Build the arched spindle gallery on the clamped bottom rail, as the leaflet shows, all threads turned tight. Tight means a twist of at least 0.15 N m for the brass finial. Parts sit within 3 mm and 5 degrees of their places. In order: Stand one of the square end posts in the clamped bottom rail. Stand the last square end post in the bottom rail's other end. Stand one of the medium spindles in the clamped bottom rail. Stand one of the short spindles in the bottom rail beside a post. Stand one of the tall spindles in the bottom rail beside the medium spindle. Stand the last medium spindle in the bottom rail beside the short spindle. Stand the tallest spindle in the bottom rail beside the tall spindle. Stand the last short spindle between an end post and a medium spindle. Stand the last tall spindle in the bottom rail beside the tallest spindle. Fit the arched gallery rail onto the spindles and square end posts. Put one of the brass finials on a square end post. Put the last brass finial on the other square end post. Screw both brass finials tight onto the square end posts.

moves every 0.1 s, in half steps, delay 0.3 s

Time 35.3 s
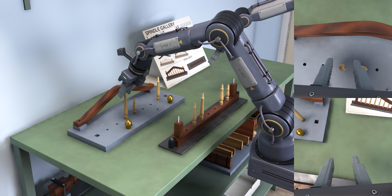C525 R568637645455587521542500591033e667557620 L475651587460587530561500580037e556570524

L502532501
L503516499
hold
hold
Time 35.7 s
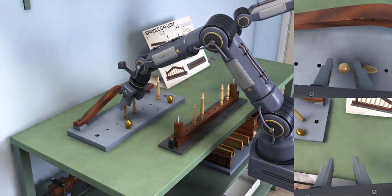C525 R568636645455587521542500591033e667557620 L475664587460587530561500580037e553573527

L502498501500500500463
hold
hold
hold
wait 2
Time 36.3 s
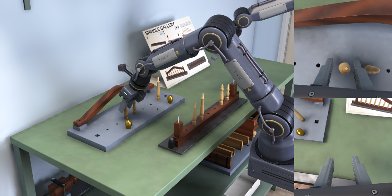C525 R568636645455587521542500591033e667557620 L475665587461587530561500580037e552574527

hold
hold
L501494498
L501476498
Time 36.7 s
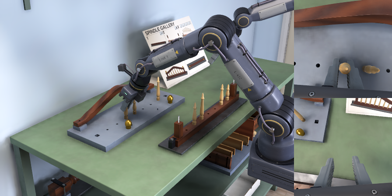C525 R568636645455587521542500591033e667557620 L475665587461587530561500580013e552574527

L504454499
L521444501
L540450501
L565462501
L583474503
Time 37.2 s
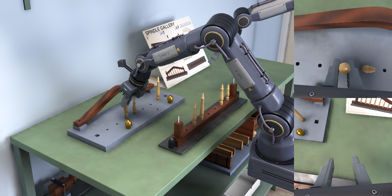C525 R568636645455587521542500591033e667557620 L475659587460587530561500580013e553573526

L600486504
L605490502
L611494504
L609494503500500500500
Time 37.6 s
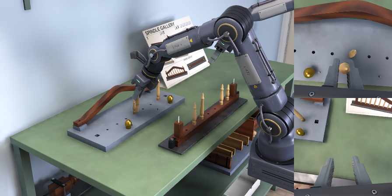C525 R568636645455587521542500591033e667557620 L489652587460587530561500580013e563566523

L609494503
L611492502
L609494503
L611494504
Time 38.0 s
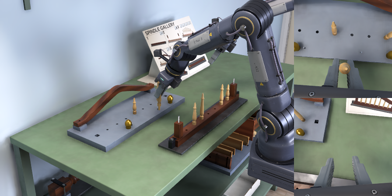C525 R568637645455587521542500591033e667557620 L511651588460586531561500580013e574561517

L609494503
L609494503
L602500503
L596508503
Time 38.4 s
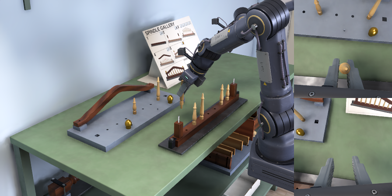C525 R568637645455587521542500591033e667557620 L534650589460586530561500580013e582559510

L573516502
L548520502
L525520500
L511516499
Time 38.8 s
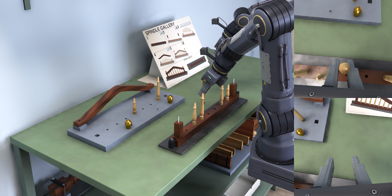C525 R568636645455587521542500591033e667557620 L553651589460586530561500580013e585559506

L503508499
hold
L501500498
hold
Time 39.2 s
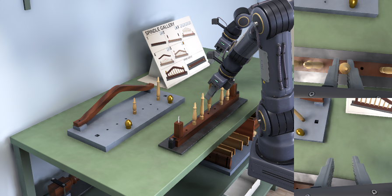C525 R568637645455587521542500591033e667557620 L558655590460587530561500580013e586558508

hold
L501502498
L500506500
L502510501
L503512499
L503512499
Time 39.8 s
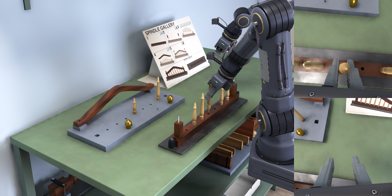C525 R568636645455587521542500591033e667557620 L558655590460587530561500580013e585558509

L501512498
L503508499
hold
hold
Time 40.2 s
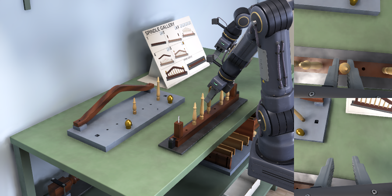C525 R568636645455587521542500591033e667557620 L558658590460587530561500580013e585558511

hold
L501506498
L501514498
L503516499
L503512499500500500520
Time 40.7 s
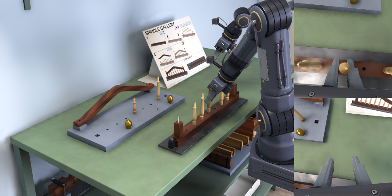C525 R568637645455587521542500591033e667557620 L558659590460587530561500580013e585558512

hold
hold
hold
hold
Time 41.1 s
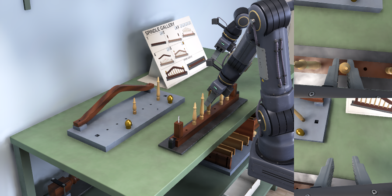C525 R568636645455587521542500591033e667557620 L558661590460587530561500580013e585558514

hold
R499498497500500500503 L500494500
R483502494500502500500 L501470498
R463504490500504500500 L501442498
R444506483500506500500 L503422499
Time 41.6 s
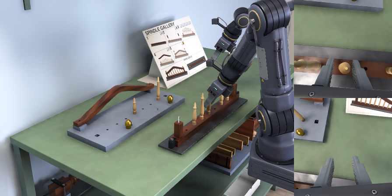C525 R568637645455587521542500591033e667557620 L558662590460587530561500580033e585558515

R431508481500508500500 L498414499500500500503
R424510481500508500500 L483416501
R422510480500508500500 L463426504
R424508481499506502500 L434456507
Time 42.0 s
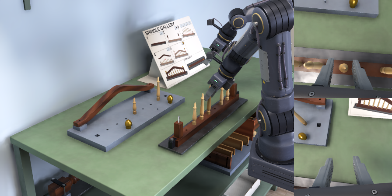C525 R561637643455587522544500590036e659557618 L558652590460587530561500580033e586558507

R424508481499506502500 L410486510
R424508481499508502500 L397510511
R426508481502508501500 L397522510
R425508479502508501500 L397526510
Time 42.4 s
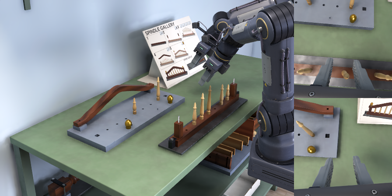C525 R546640640457587524549500587036e642559613 L550638591461587530561500580036e586559501

R425508479500508500500 L395526511
R424510481499508502500 L397526511
R429508484499506502500 L399526510
R439506486500506500500 L399526510
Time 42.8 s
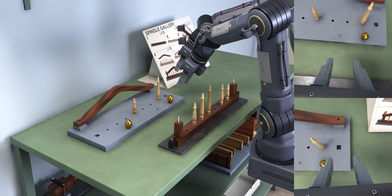C525 R530642636458587527554500584036e627564608 L529642593461587530561500580036e582559510

R451504488500504500500 L397526511
R466504488501504503500 L401526513
R479502493 L408522511
R489500496 L430516508
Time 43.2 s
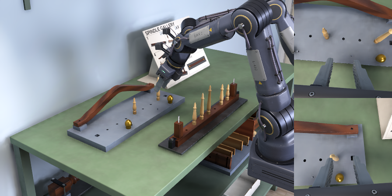C525 R515644632460587529558500581036e614573605 L507648595461587530561500580036e573561522

R492498499500500500500 L452510505
L471506505
L482502502
L495500503
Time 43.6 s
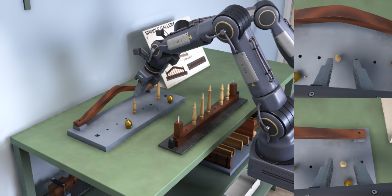C525 R509645631460586530560500580036e609577603 L488653597461587530561500580036e562567530

hold
hold
hold
hold
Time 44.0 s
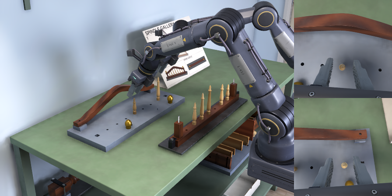C525 R508645631460587530560500580036e608577603 L483654598460587530560500580036e559569531

R504498501
L504496501
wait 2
L504498499
R504504499 L504502499
R504528499 L503522499
R503558499 L502546501
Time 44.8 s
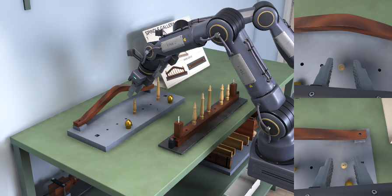C525 R508645631460587530560500580036e608577604 L483654598460587530560500580036e559569531

R502580501 L502562501
R502582501 L503562499
R504568501 L503552497
R504544499 L503532499
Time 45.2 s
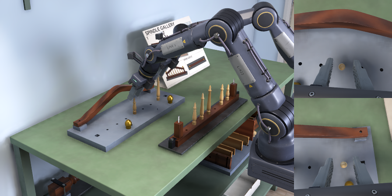C525 R508650631460587530560500580036e607578603 L484659598460587530561500580036e557570533

R504522499 L504516501
hold
hold
R502498501500500500464 L504496501500500500464
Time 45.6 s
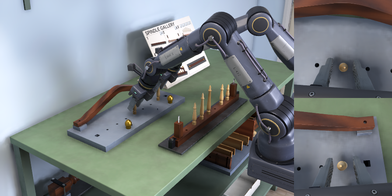C525 R508664631460587530560500580036e603582602 L484669598460587530560500580036e554573536

hold
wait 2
L503498499
hold
hold
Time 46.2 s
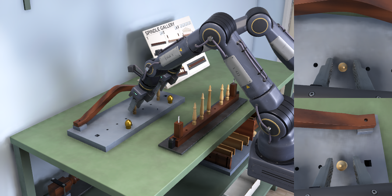C525 R508666631460587530560500580034e603582602 L484670598460587530560500580036e554574536

hold
R504492499 L502494501
R504468499 L502474501
R507440498 L505452497
R520424490500496500500 L519444487
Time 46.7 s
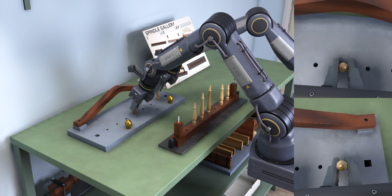C525 R508666631460587530560500580014e603582602 L484670598460587530561500580015e554574536

R541422480500492500500 L534448474
R568444466500486500500 L555462455
R587468456500484500500 L570474443
R598488449500480500500 L583484435
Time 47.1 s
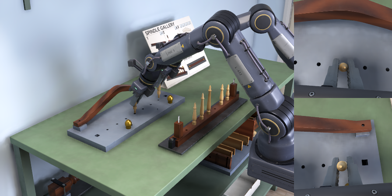C525 R510656630460587530559500581014e607578603 L485663597460587530560500580015e557571533

R600496447500480500500 L587488430
R600502449498480499500 L587492430
R600502449499480497500 L585492430
R602502448501478498500 L588492428
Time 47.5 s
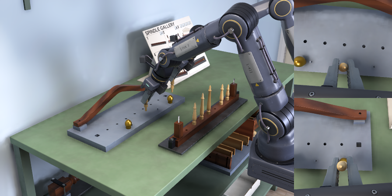C525 R526648621456586525550500587014e623566602 L498657586460586531561500580015e568563522

R600502447500480500500 L587492430
R598508449500480500500 L586496432
R590514452500482500500 L579504436
R567520466499486497500 L560514453
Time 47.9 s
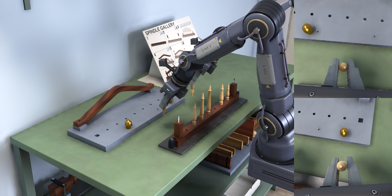C525 R546649611453587518536500593014e641559603 L515655572460586530561500580015e581560506

R546524477499492497500 L541520467
R523522489500496500500 L520520484
R510518497 L508516494
L503510499
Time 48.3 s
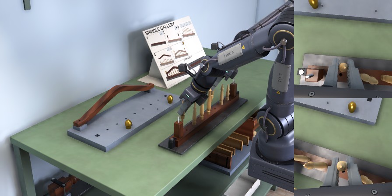C525 R563651601451586512524500597014e655556605 L531656559460586531561500580015e593562489

L502502501
hold
hold
R500504500 L502502501
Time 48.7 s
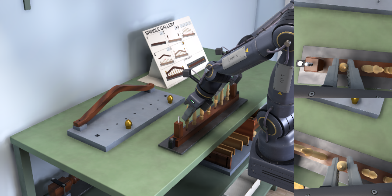C525 R566655600451587512523500597014e655556604 L533660557460587530560500580015e594562489

R503508499 L502506501
R503512499 L503510499
R502512501 L503512499
R502514501 L502514501
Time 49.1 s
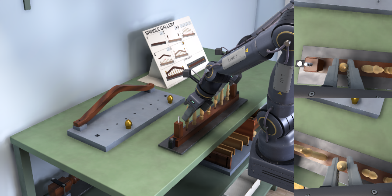C525 R566656600451587511523500597014e655556604 L533660557460587530561500580015e594562489

R502512501 L502512501
R503508499 L504508499
hold
hold
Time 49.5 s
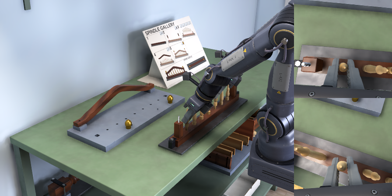C525 R566658600451586512523500597014e653556602 L533663557460587530560500580015e592561491

hold
R502508501 L502508501
R502514501 L503516499
R502516501 L502516501
R502510501500500500519 L502510501500500500519
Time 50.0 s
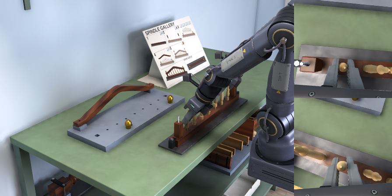C525 R566659600451586512523500597014e652556602 L533663557460587530561500580015e592561491

R504506501 L502506501
hold
hold
L502498501
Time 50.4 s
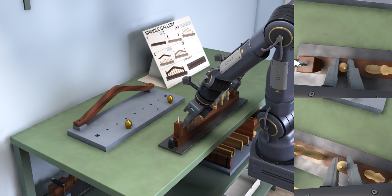C525 R566662600451587512523500597014e650556600 L533666557460587530560500580015e590561494

hold
R503496499 L502492501
R503480499 L502468501
R503462499 L502440501499500502500
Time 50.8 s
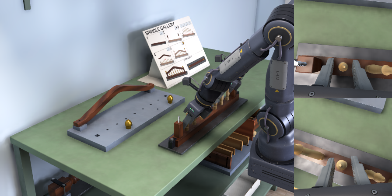C525 R566662600451587512523500597033e650556600 L533667557461587530561500580034e589561495

R502444501 L499418504499502502500
R502438501 L493412508497506503527
R504434508497502497500 L476426519493514508500
R506438513496504492517 L462450531487522513500
